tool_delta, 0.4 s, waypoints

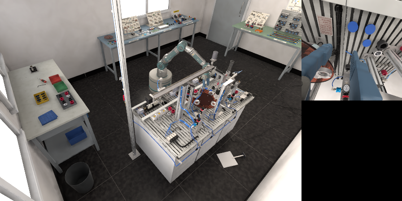R 733 1312 1710, 26 94 -24, 84 -9 54, 51. Base. Camera 2240, 0 68 73, 100 0 0

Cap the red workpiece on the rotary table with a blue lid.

R507590572500492523500 B500500500
